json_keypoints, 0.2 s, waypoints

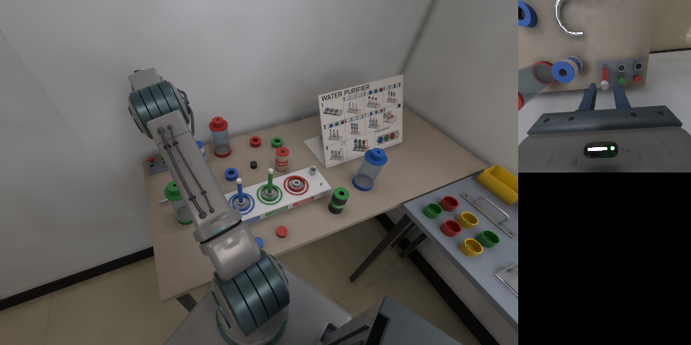R 683 -256 1003, -1 0 -100, 50 87 -1, 30. Base. Head -52 49. Camera -28 88 1609, 40 -52 -75, -79 -61 0
{"arm": {"points": [683.9, -256.2, 1122.8, 670.1, -278.2, 1002.9, 695.4, -234.5, 1002.6]}, "base": [0.0, 0.0, 0.000], "head": [-0.910, 0.855]}

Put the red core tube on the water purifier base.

{"arm": {"points": [684.2, -256.3, 1101.2, 670.5, -278.3, 981.3, 695.8, -234.6, 981.0]}, "head": [-0.908, 0.855]}
